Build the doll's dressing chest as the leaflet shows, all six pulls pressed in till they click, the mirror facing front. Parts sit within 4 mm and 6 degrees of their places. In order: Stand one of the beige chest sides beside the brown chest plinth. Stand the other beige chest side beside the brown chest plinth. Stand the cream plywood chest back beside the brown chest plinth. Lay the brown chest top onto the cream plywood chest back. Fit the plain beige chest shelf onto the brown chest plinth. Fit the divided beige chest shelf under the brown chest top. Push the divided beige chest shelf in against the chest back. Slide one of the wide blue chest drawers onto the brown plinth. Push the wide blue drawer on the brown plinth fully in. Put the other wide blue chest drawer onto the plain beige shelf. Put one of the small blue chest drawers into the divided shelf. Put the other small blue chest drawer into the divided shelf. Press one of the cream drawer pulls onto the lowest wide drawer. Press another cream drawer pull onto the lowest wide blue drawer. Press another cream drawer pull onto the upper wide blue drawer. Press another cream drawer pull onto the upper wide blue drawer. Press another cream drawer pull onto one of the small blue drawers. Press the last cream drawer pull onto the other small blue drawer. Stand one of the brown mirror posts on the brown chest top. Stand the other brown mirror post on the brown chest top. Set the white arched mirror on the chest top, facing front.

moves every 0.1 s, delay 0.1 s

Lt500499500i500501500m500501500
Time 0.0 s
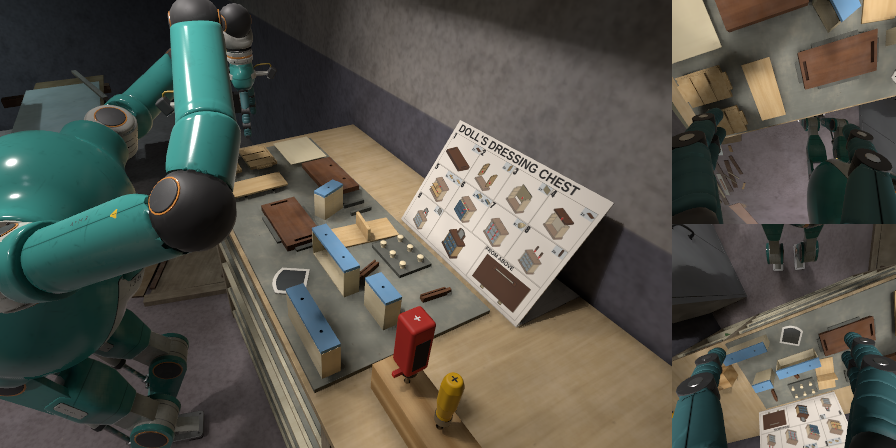C537 R453590412500600500486500599126t500425646i512574647m488574647e463568347 L448609509500600500514501401126t500575645i512426647m488426647e398585552

L496502502500497500500t500491500i500509500m500509500
L490506505500492500500t500488500i500512500m500512500e479490503
L480512510500483500500t500489500i500511500m500511500
L469518516499475500500t500497501i500501501m500501501
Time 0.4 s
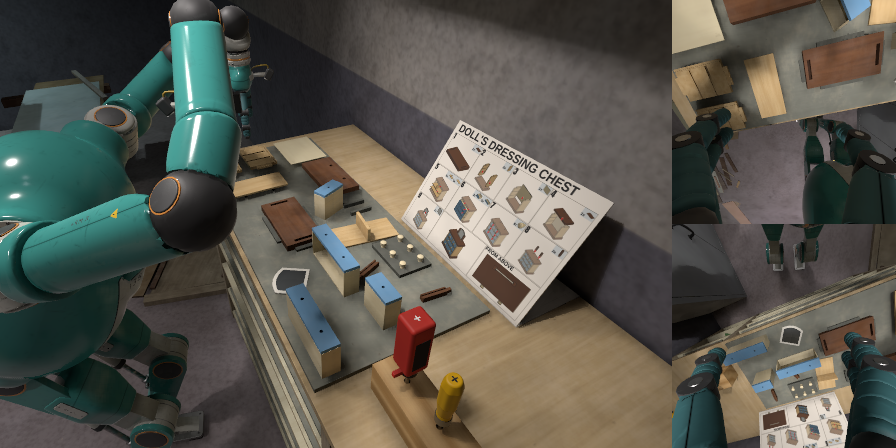C537 R453590412500600500486500599126t500425646i512574647m488574647e463567347 L443612511500600501527501404109t500564646i512438647m488438647e389582553

L462524521499468500500t500488502i500509502m500509502
L458526524500463500500t500500499i500503499m500503499e419470486
L466528527500461500500t500500499i500501499m500501499
L479529531499461500500t500501499i500499499m500499499
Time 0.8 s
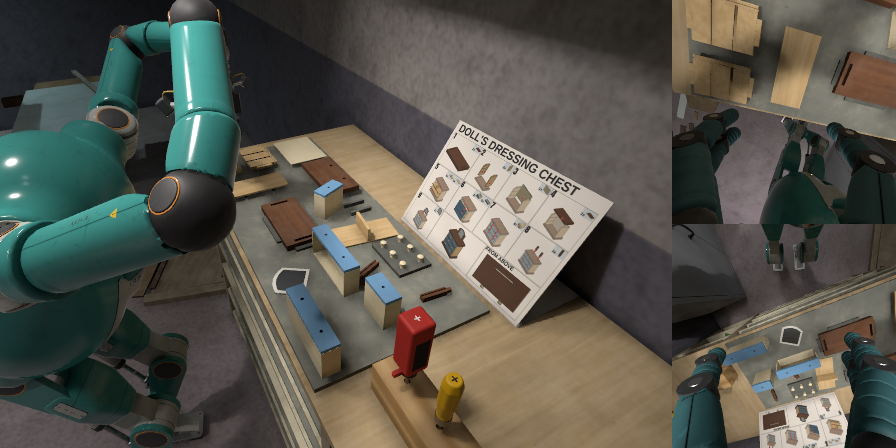C537 R453590412500600500486500599126t500425646i512574647m488574647e463568347 L427623521500600500571500430101t500560646i512442647m488442647e358570549

L496530537499462500500t500485501i500510501m500510501
L510530541500462500500t500501500i500499500m500499500
L520531543501461501500t500503499i500498499m500498499
L525532544501461501500
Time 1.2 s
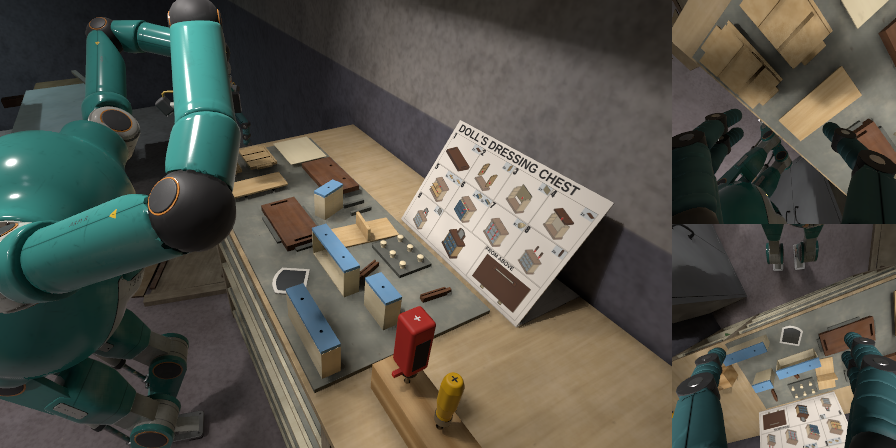C537 R453590412500600500486500599126t500425646i512574647m488574647e463568347 L429636538499600500598501480098t500558646i512443647m488443647e356567547

L526531544500462500500t500503499
L525530543500463500500i500499500m500499500
L521528537501468500500
L516527527501476500500
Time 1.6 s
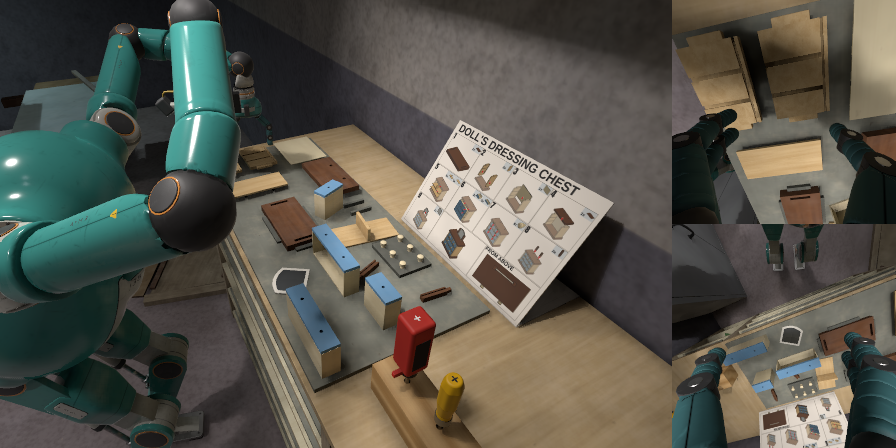C537 R453590412500600500486500599126t500425646i512574647m488574647e463568347 L439649556499600499594501533103t500560646i512440647m488440647e367573551

L511523516501486500500
L505520506501494500500
L501514501
hold
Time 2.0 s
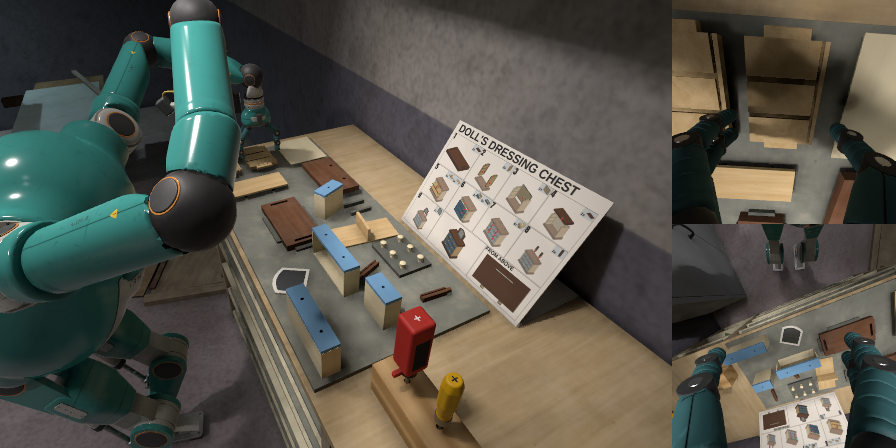C537 R453590412500600500486500599126t500425646i512574647m488574647e463568347 L442658560499600500589501545103t500560646i512440647m488440647e371577553

hold
hold
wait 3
L500504499
L501508499501501500500
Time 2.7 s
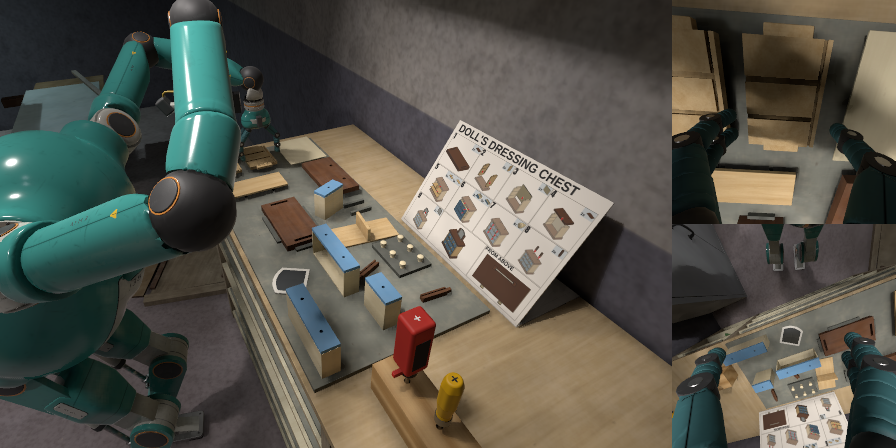C537 R453590412500600500486500599126t500425646i512574647m488574647e463568347 L442658560499600500589501545103t500560646i512440647m488440647e372577553

L501512499
L500513499
L500512499
L500509500
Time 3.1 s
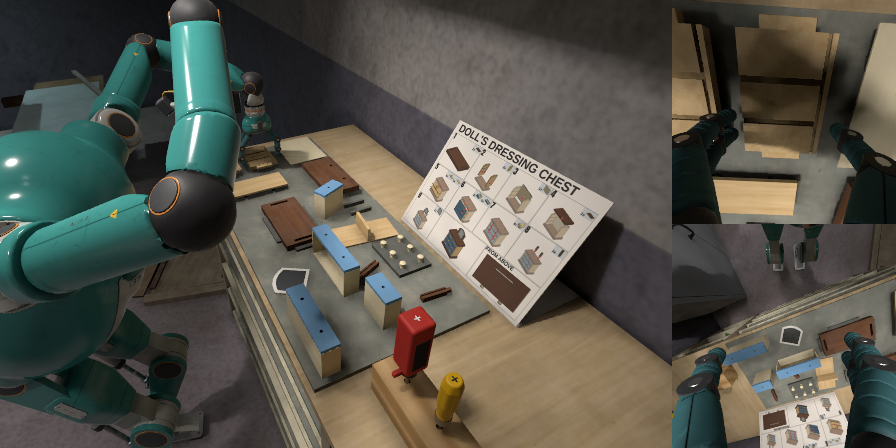C537 R453590412500600500486500599126t500425646i512574647m488574647e463568347 L442663560499600501590501544103t500560646i512440647m488440647e373579554

L500505501
hold
L500500500
Lt500495500i500504500m500504500
Lt500494500i500505500m500505500
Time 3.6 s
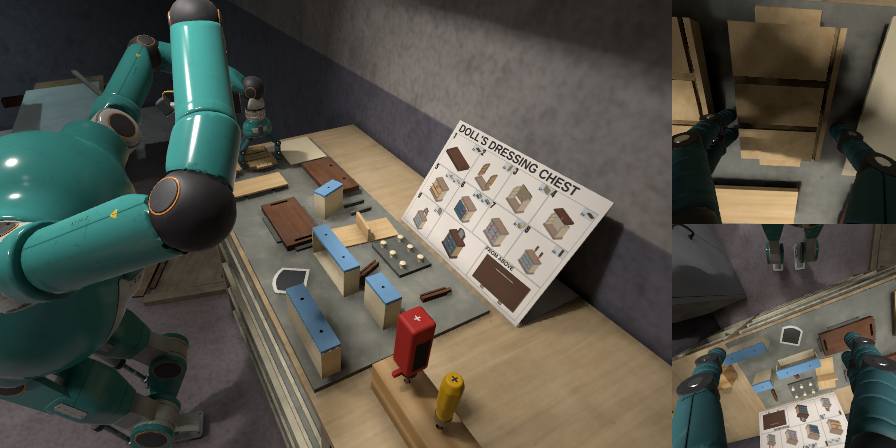C537 R453590412500600500486500599126t500425646i512574647m488574647e463568347 L442665560499600501590501544103t500560646i512440647m488440647e373579554

Lt500495500
Li500505500m500505500
Li500505500m500505500
Lt500499500i500505500m500505500
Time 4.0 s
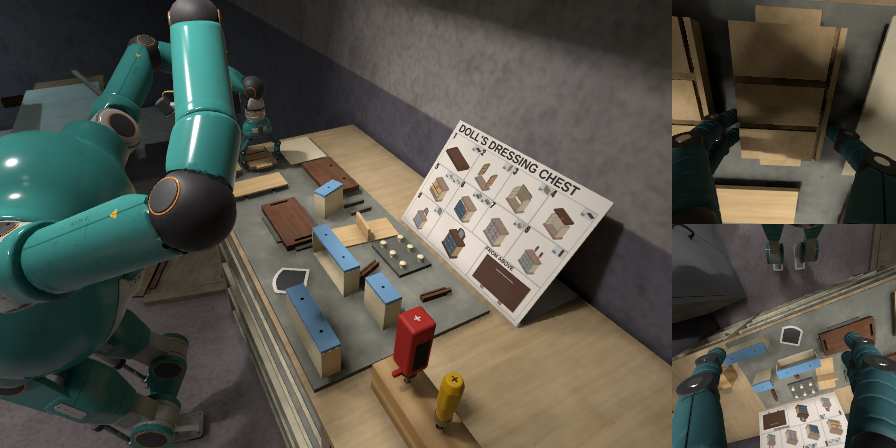C537 R453590412500600500486500599126t500425646i512574647m488574647e463568347 L442665560499600501590501544091t500555646i512447647m488447647e373579554

Lt500498500i500505500m500505500
Lt500497500i500505500m500505500
Lt500501500i500501500m500501500
L500497500t500492500i500505500m500505500
L500493500t500483500i500511500m500511500
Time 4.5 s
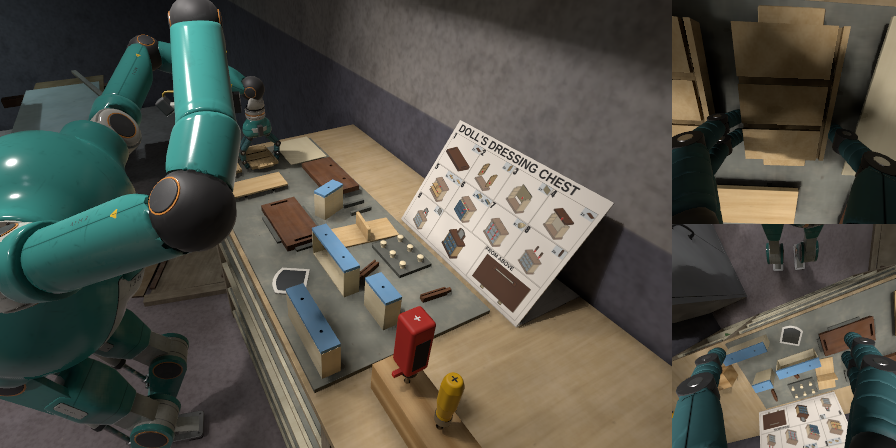C537 R453590412500600500486500599126t500425646i512574647m488574647e463568347 L442665560499600501590501544088t500555645i512450646m488450646e373579554

L500486500t500477500i500516500m500516500
L500480500i500517500
L500479500t500478498i500519499m500519499
L500483500t500478498
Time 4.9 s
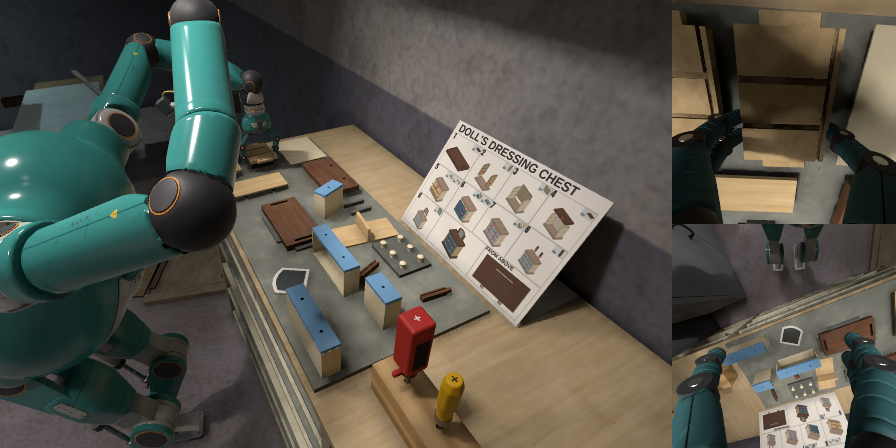C537 R453590412500600500486500599126t500425646i512574647m488574647e463568347 L442658560499600501590500544084t500552646i512451647m488451647e371577553

L501490500
hold
hold
hold
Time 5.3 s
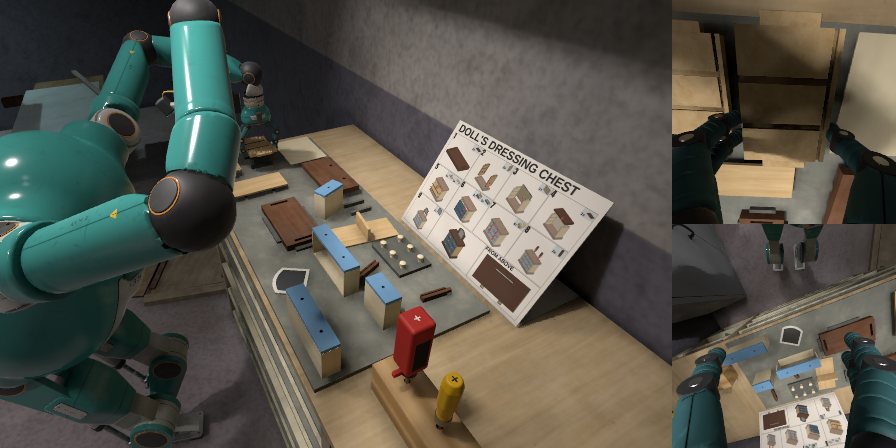C537 R453590412500600500486500599126t500425646i512574647m488574647e463568347 L442655560499600501590500544084t500552645i512451647m488451647e371576553

R500503500501501500500 L502498493498500498500
R501507501503503500500e498500491 L505495485495500497500
R502513502506506500500e498502487 L511490473490500495500
R502517503508508500500 L515486462485501493500
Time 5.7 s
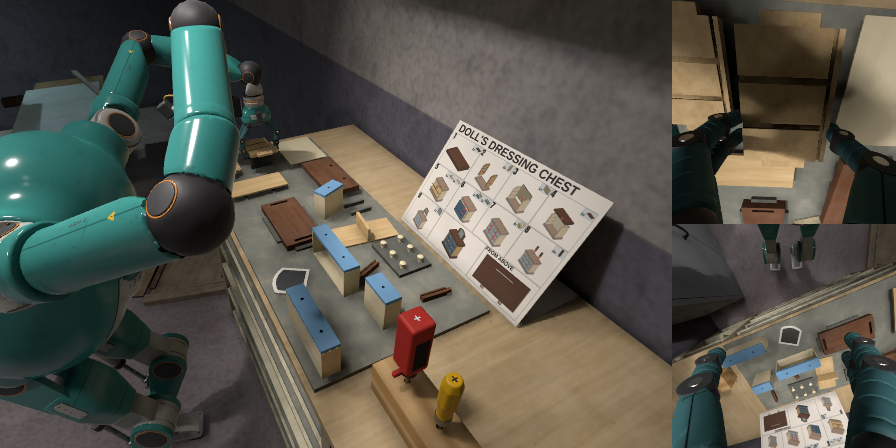C537 R453593413500600504491496599126t500425646i512574647m488574647e462568344 L445653553503600493590500544084t500552645i512451647m488451647e370576553

R503523503510510501500 L519482451481501491500e498502501
R505529505513512501500 L522480444478500489500
R507531506515514501500 L523479441477500489500
R508532506515514502500 L523479442477500489500
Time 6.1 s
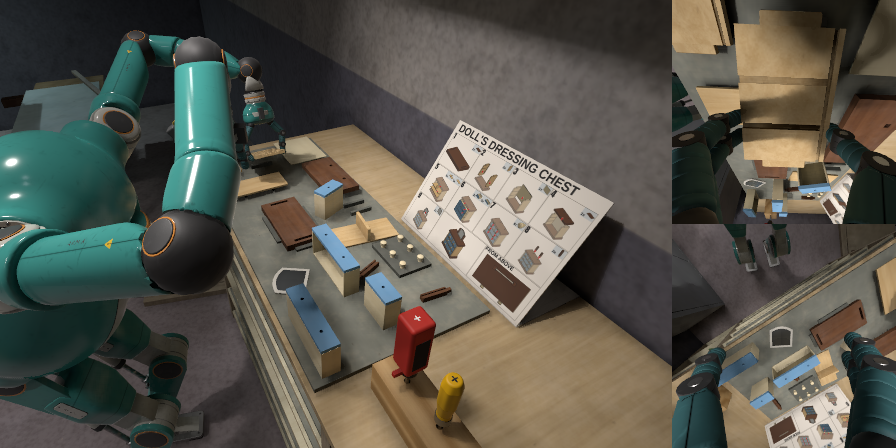C537 R455605415501598522508478597126t500425646i512574647m488574647e463577334 L454645530517592464590500544084t500552645i512451647m488451647e370577553

R511532506515514503500 L524479441477500488500
R513532507516514504500 L523480441477500488500
R515533508517514505500 L523480440476500489500
R516534508517515506500 L523480440476500489500
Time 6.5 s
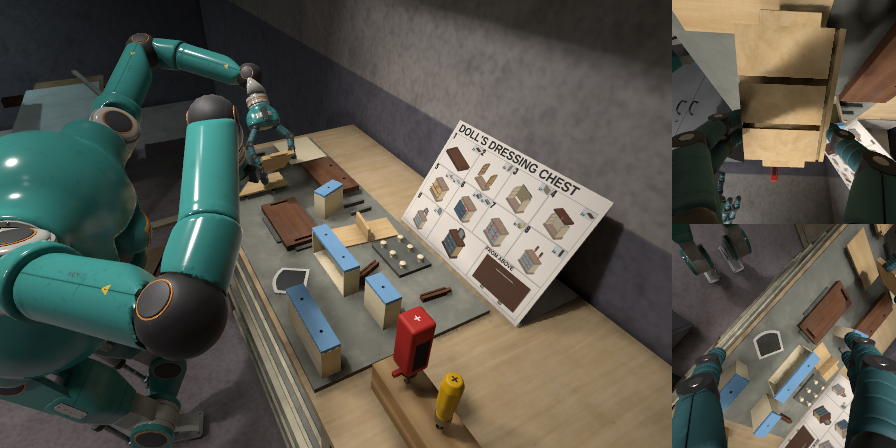C537 R461618419503590543530458586126t500425646i512574647m488574647e461589323 L464636504531571436590500544084t500552645i512451647m488451647e374579554

R517535509517515507500e490530476 L524480440477500488500
R517535509518514508500e488530477 L524481441477500488500
R517535509518513508500 L522484444478500488500
R517535508518513509500 L521489448479500489500
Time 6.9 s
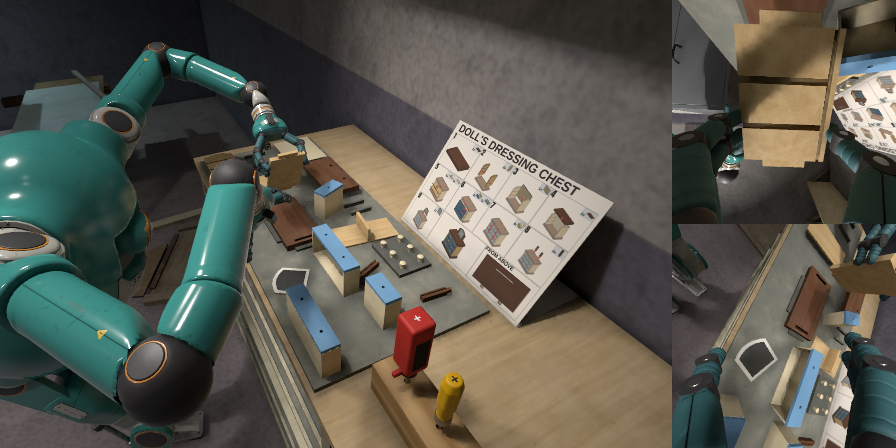C537 R468633424504576564552443564126t500425646i512574647m488574647e456603313 L474627478540540418590499544084t500552645i512451647m488451647e384587555

R515533508516511509500 L519502452480500490500e534536500
R514529507515510508500 L517516457482500491500e534549497
R511524507513508506500 L512525468485499493500
R509519505510507505500 L508528479489499494500
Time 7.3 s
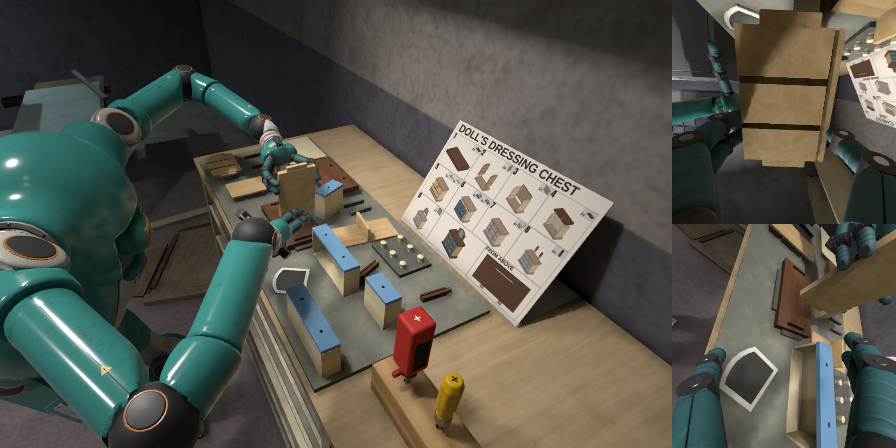C537 R475645427507561579567439542126t500425646i512574647m488574647e452616309 L481631459543512411590499544084t500552645i512451647m488451647e398606555

R506513504507505504500 L504525490
R504509502504503503500 L501520496498500499500
L500511499
hold
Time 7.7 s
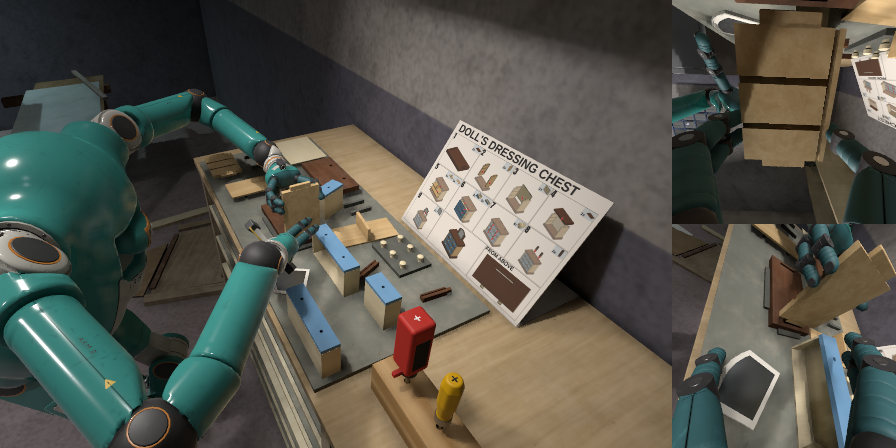C537 R477649429508556583572439534126t500425646i512574647m488574647e451621308 L482639457544506410590499544084t500552645i512451647m488451647e399617553

hold
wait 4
L500500501
L500501502
hold
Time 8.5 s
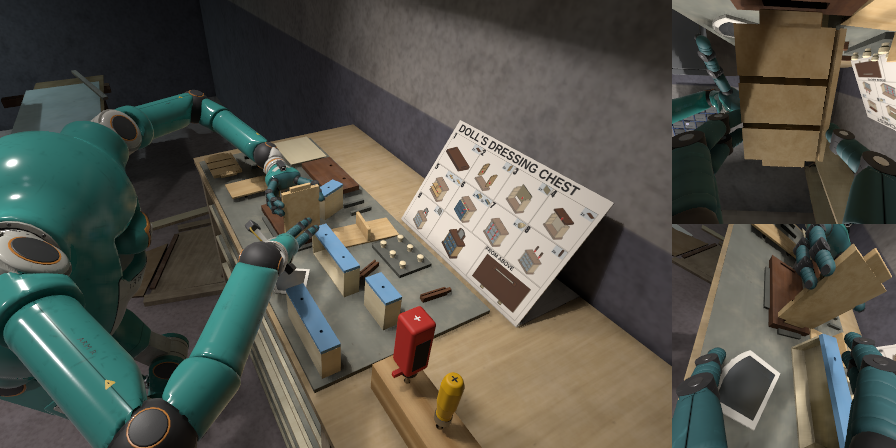C537 R476649429508556583572439534126t500425646i512574647m488574647e451621308 L482640457544506410590499544084t500552645i512451647m488451647e399617553

L501501502500500499500
L501502502
L500503501
L499503500
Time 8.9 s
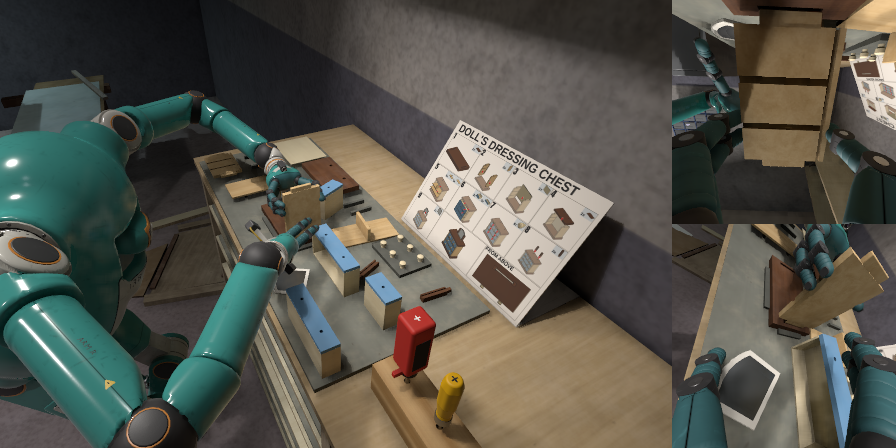C537 R476649429508556583572439534126t500425646i512574647m488574647e451621308 L482640458544506410590498544084t500552645i512451647m488451647e399618553

L500503500
L500504500
L500505500
L500505500
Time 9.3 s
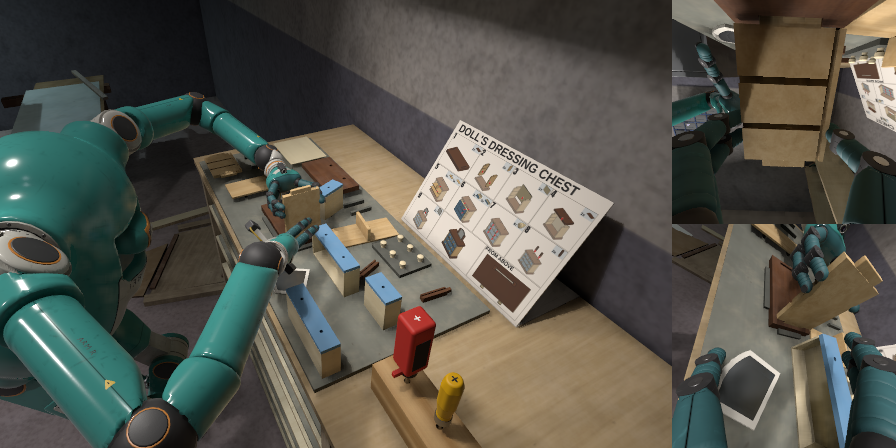C537 R476649429508556583572439534126t500425646i512574647m488574647e451621308 L482642458544506410590498544084t500552645i512451647m488451647e399619553

L500504500
L500504500
hold
hold
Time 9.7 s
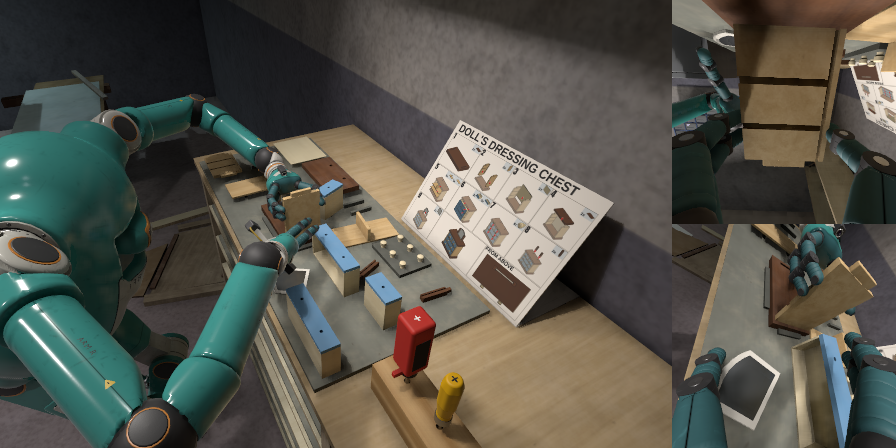C537 R476649429508556583572439534126t500425646i512574647m488574647e451620308 L482643458544506410590498544084t500552645i512451647m488451646e399620553

L500500500
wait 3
Lt500481499i500515499m500515499
Lt500492500i500506500m500506500
Lt500501500i500499500m500499500
Lt500502500i500498500m500498500
Lt500503500i500497500m500497500
Lt500503500i500496500m500496500
Lt500509500i500490500m500490500
Li500490500m500490500
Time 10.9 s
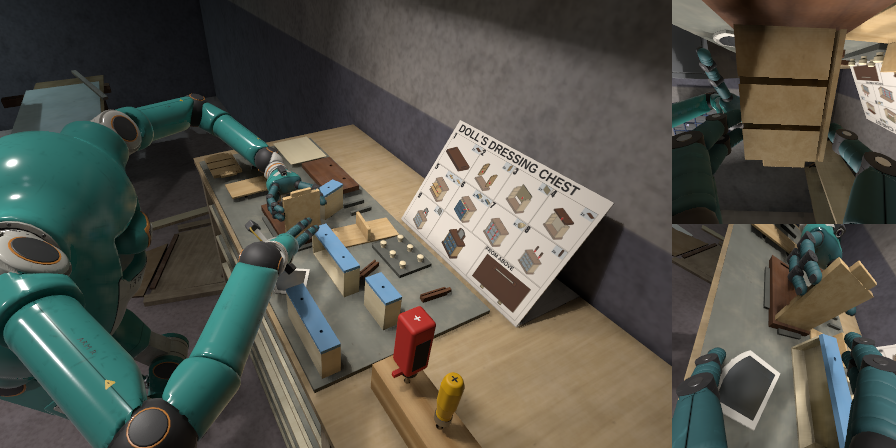C537 R476649429508556583572439534126t500425646i512574647m488574647e451621308 L482643458544506410590498544093t500557645i512447647m488447647e399620553

Lt500505500
hold
hold
hold
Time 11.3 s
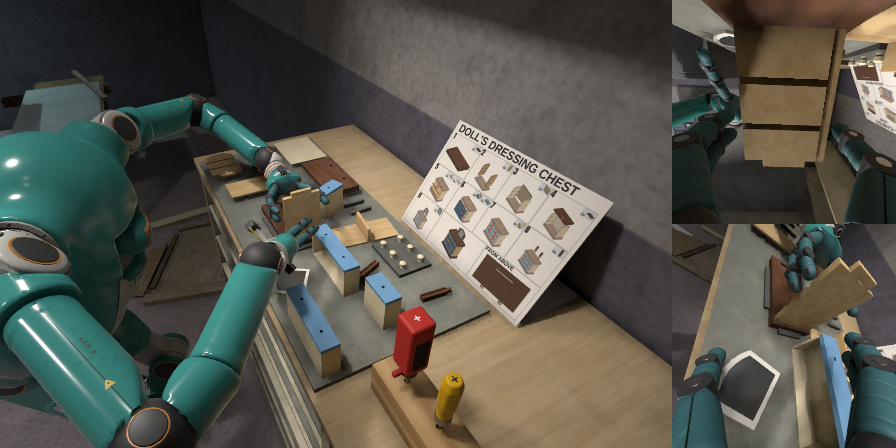C537 R476649429508556583572439534126t500425646i512574647m488574647e451621308 L482643458544506410590498544108t500563645i512438647m488438647e399620553

hold
R501496496499500499500 L499500501
R503490490497499497500 L499501503
R506480480494497494500 L497500506
R510470470491496491500 L496498508499500500500
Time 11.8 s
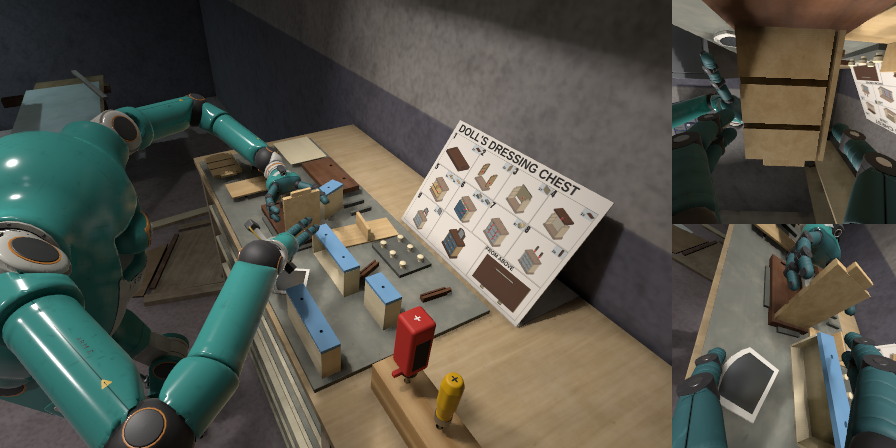C537 R477646426509558581569438537126t500425646i512574647m488574647e450616306 L482643458544506410590498544108t500563645i512438647m488438647e398620553

R512461460488495489500 L495497509
R513456454486494487500 L495497510
R514454451484493487500 L495495511
R515455450484493487500 L495493510
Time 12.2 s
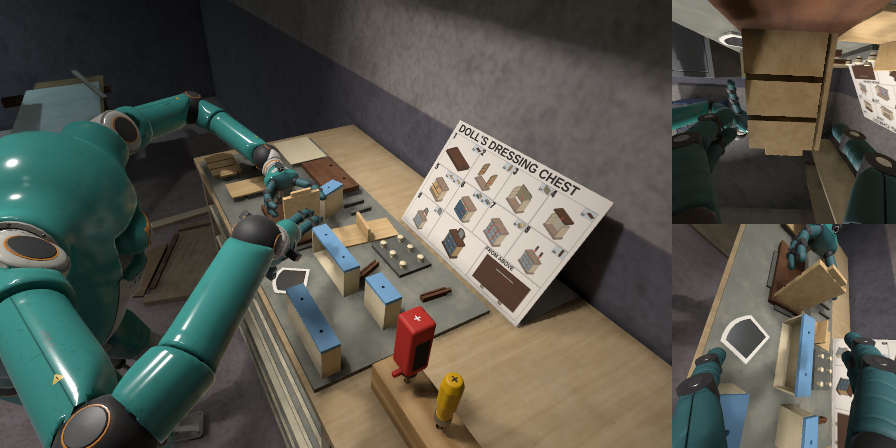C537 R482629408514570570555435553126t500425646i512574647m488574647e443600299 L480642463544505410590498544108t500563645i512438647m488438647e394617555

R516460447484493486500 L496491508
R517468443483492486500 L498488504
R517479441482491488500e479479489 L499487501
R518490440482491489500 L500487500
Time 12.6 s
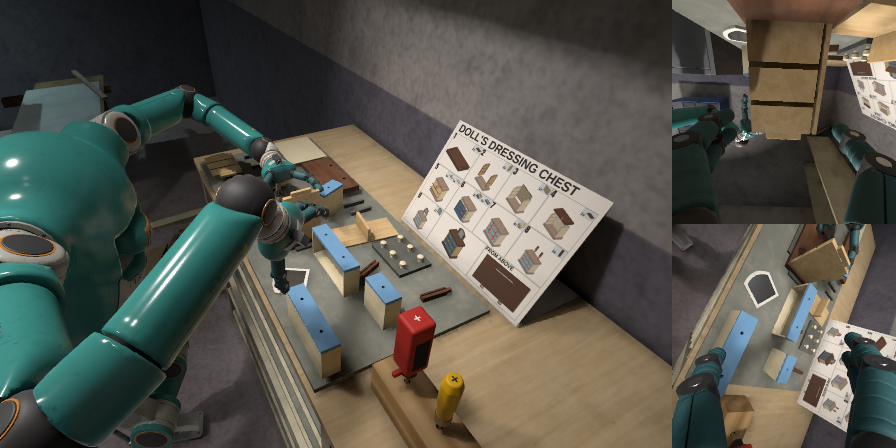C537 R489614384523581554534441573126t500425646i512574647m488574647e434590293 L478638465544505410590499544108t500563645i512438647m488438647e392613556

R518501439483492490500 L500486500
R518509439484492491500 L500486500
R516511443485492492500 L500488500
R514511450486493493500 L500490500
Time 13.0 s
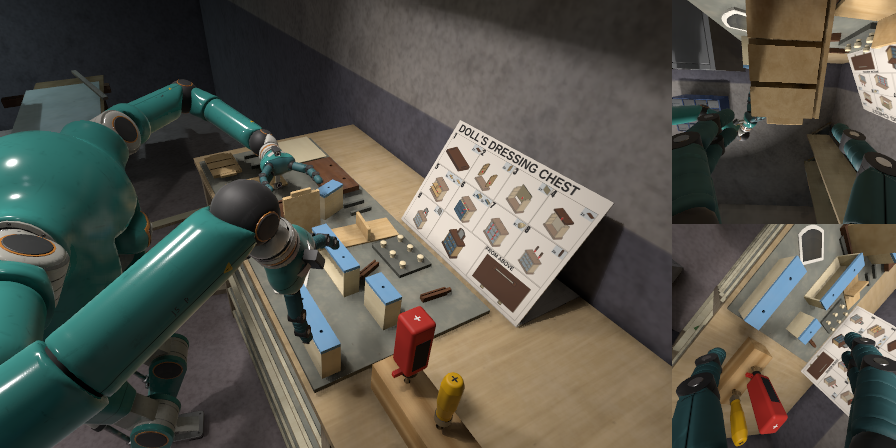C537 R496615358529588537517457589126t500425646i512574647m488574647e424585289 L478632465544505410590498544108t500563645i512438647m488438647e392609556

R511509463489495495500 L501492501
R507507476492496496500 L501494500
R504504487
R501501495
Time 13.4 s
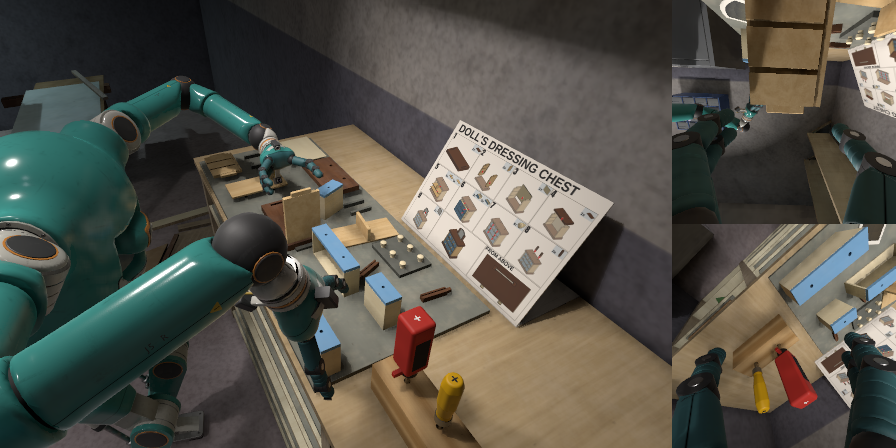C537 R501619344533590527507469595126t500425646i512574647m488574647e421584288 L479629465544505410590498544108t500563645i512438647m488438647e392608556

hold
hold
hold
B499502500
